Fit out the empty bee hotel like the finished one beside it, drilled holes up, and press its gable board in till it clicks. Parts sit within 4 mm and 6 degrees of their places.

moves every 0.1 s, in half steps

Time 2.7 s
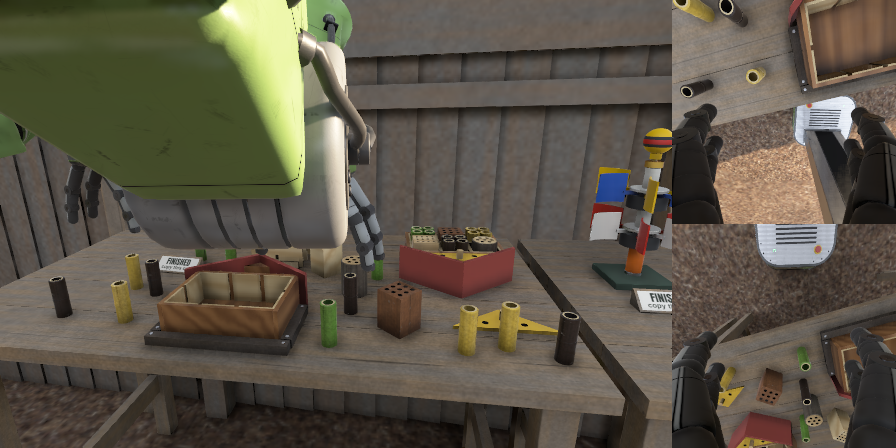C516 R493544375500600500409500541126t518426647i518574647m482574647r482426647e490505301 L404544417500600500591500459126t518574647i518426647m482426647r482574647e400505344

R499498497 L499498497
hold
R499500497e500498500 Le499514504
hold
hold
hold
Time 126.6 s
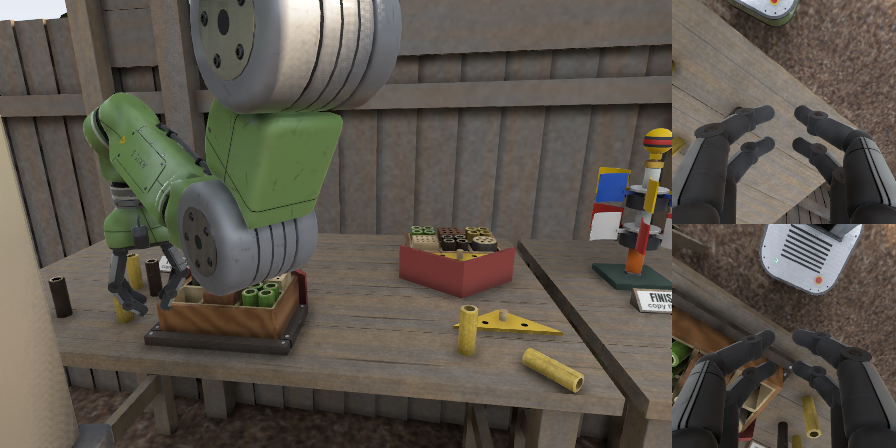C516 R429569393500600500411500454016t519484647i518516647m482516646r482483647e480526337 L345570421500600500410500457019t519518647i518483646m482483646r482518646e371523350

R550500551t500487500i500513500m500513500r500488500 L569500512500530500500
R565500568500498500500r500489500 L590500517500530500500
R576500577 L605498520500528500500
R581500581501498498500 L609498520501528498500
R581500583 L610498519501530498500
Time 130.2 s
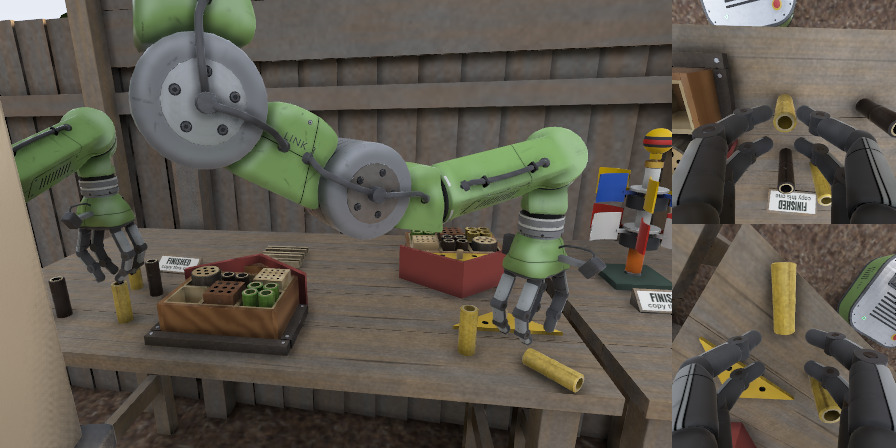C516 R572584392500600501417500445042t519471647i518529647m482529646r482471647e503521357 L394574430500600500401500516022t519519647i518481646m482481646r482519646e379524355

R496498499
L496500499
hold
hold
hold
L500512500t500497500i500503500m500502500r500498500
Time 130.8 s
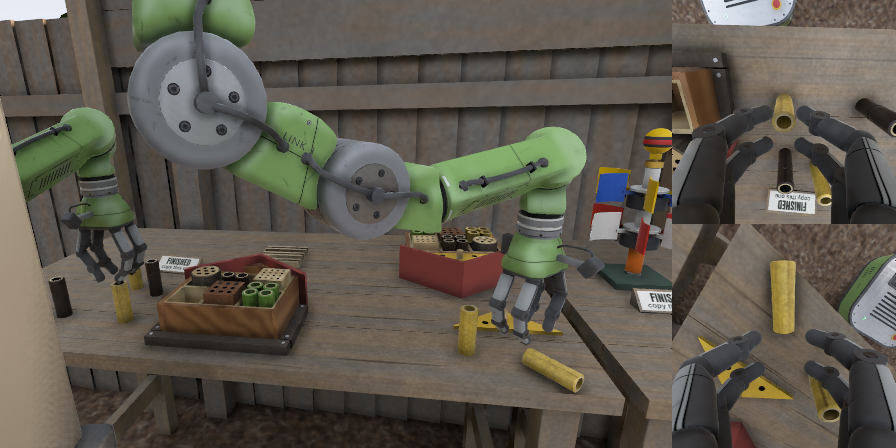C516 R571584392500600501417500445042t519471647i518529647m482529646r482471647e503521357 L393574431500600500401500516022t519519647i518481646m482481646r482519646e379524355

L500526500t500496499i500504499m500504499r500496499
L498532499t500498500i500502500m500502500r500498500
L498528499t500495500i500504500m500504500r500496500
L498516499502500501500m500504501r500496501
Lt500495500i500504500
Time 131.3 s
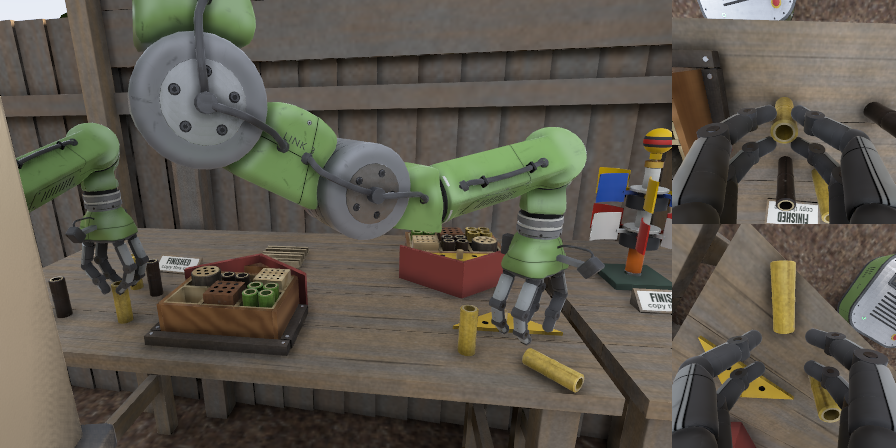C516 R571584392500600501417500445042t519471647i518529647m482529646r482471647e503521357 L393580431500600500401500516012t519513647i518485646m482485647r482515647e379526355

Lt500495500i500504500m500505500r500495500
Lt500495500i500504500m500506500r500494500
Lt500495500i500504500m500506500r500494500
Lt499500500i500505500m500501500r500494500
L498496499i500505500r500494499
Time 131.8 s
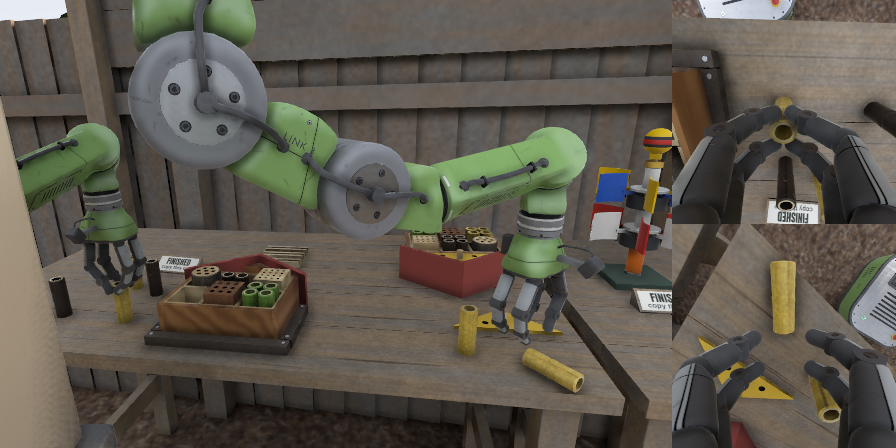C516 R571584392500600501417500445042t519471647i518529647m482529646r482471647e503521357 L394580431500600500401500516002t519508647i518490647m482490648r482509648e379526355

L498482499i500505500m500499499r500495499
L498464499t500496499i500503499m500507498r500495498
L498442499t500494498i500503498m500508497
L499426497
L506416494t500496498i500504497m500506498
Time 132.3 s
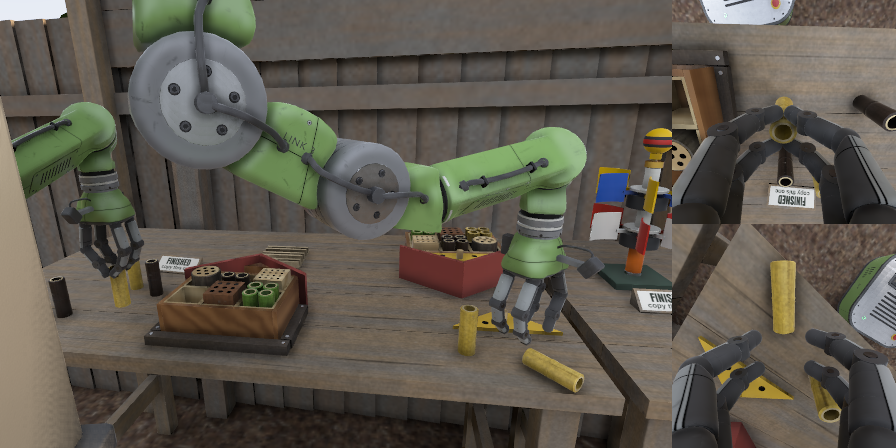C516 R571584392500600500417500445042t519471647i518529647m482529646r482471647e503521357 L394569431500600501401500516000t519507647i518491647m482491647r482507647e379522356

L518418491t500497499i500505498r500495498
L543430483
L567448475
L588470470
L597488466
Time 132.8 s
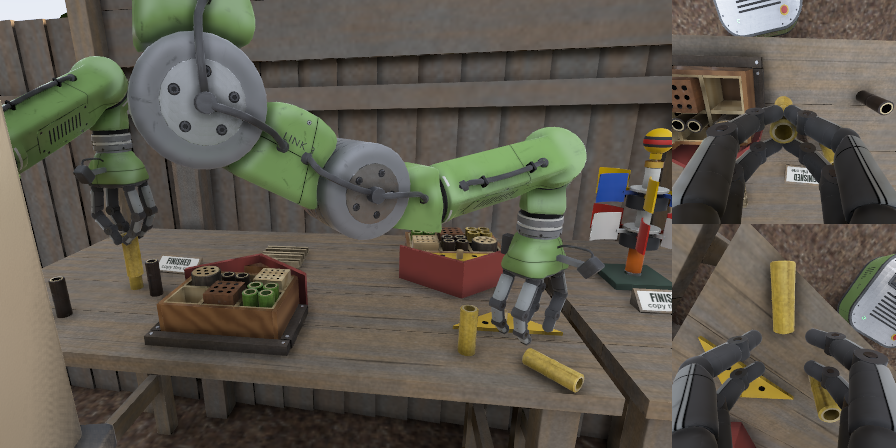C516 R571584392500600500417500445042t519471647i518529647m482529646r482471647e503521357 L407554427499600501401499516000t519507647i518491647m482492647r482507647e383513356

L596498465
L584500468
L564500476
L542498485
L520498492
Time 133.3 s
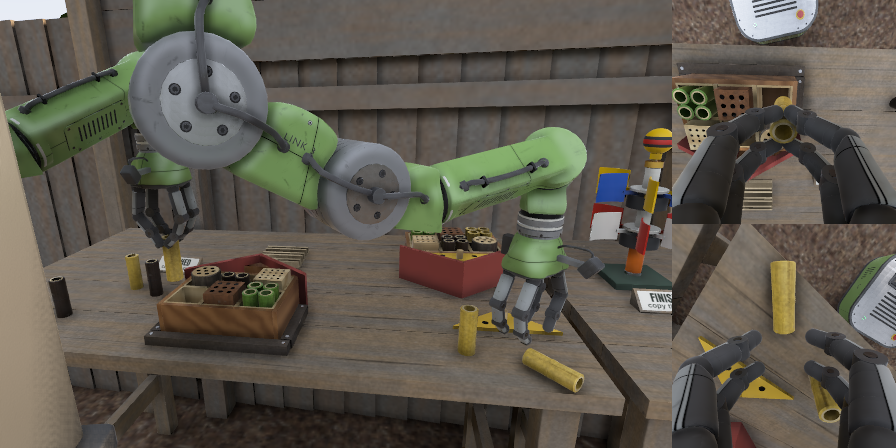C516 R571584392500600501417500445042t519471647i518529647m482529646r482471647e503521357 L426554420499600501401499516000t519507647i518491647m482492647r482507647e388511356

hold
hold
Lm500504499
L497502498
L497516498
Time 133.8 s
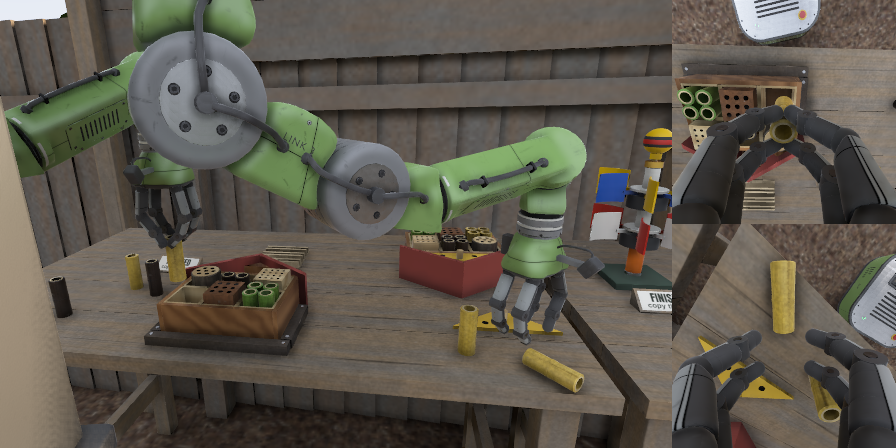C516 R571584392500600501417500445042t519471647i518529647m482529646r482471647e503521357 L427554420500600500401500516000t519507647i518491647m482492647r482507647e388511356

L497532498503500499500
L498540499
L497542498
L497540498
L497540498
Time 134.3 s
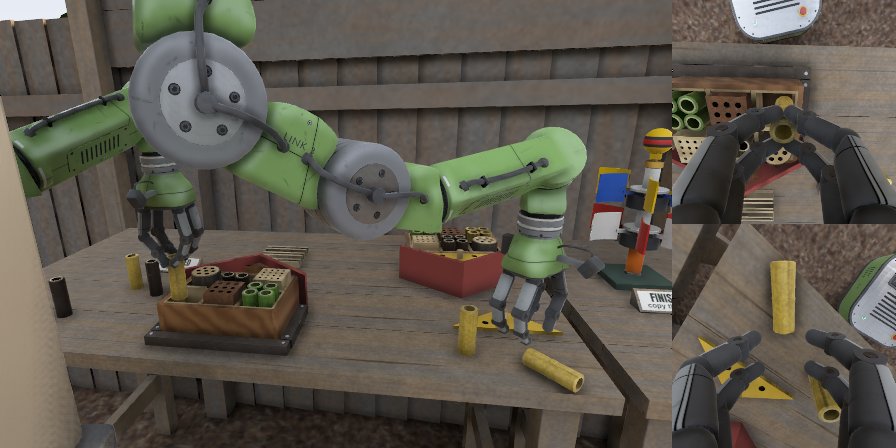C516 R571584392500600501417500445042t519471647i518529647m482529646r482471647e503521357 L427564420500600501401500516000t519507647i518491647m482492647r482507647e387516355

L495550497
L494560494
L494554494
L495540497t499498499i500504498m500503498r500496498
L497522498t500499500i500501500m500501500r500499500
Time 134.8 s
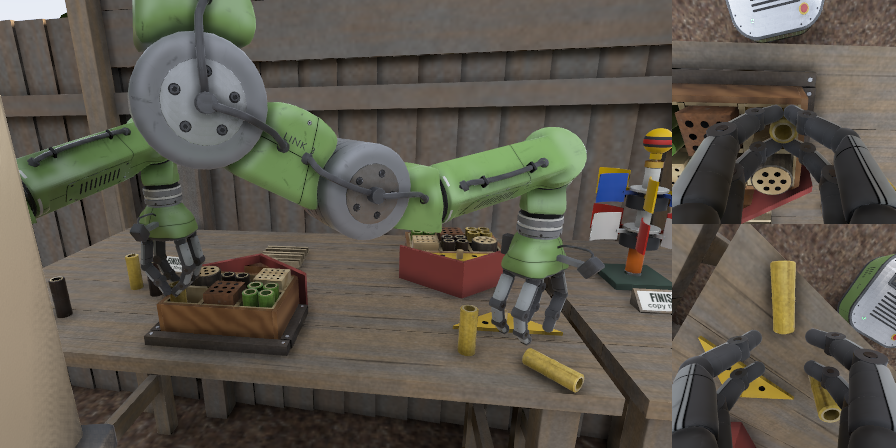C516 R571584392500600501417500445042t519471647i518529647m482529646r482471647e503521357 L426577419500600501401500516000t519507647i518491647m482492647r482507647e386521353

Lt500501500i500499500m500499500r500501500
Lt500501500i500499500m500499500r500501500
Lt500502500i500498500m500498500r500502500
Lt500503500i500497500m500497500r500503500
Lt500506500i500494500m500494500r500507500
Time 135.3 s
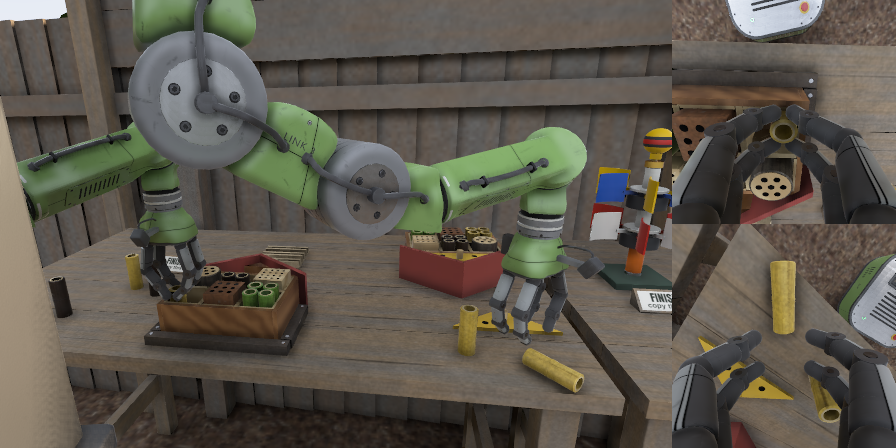C516 R571584392500600501417500445042t519471647i518529647m482529646r482471647e503521357 L426578419500600502401500516005t519510647i518489647m482489647r482510648e386522353

Lt499509500i500490500m500492500r500510499
Lt499506500i500494500m500495500r500507499
Li500498500
R498500499 Lr500501500
R497512501500502500500 L497486498r500499500
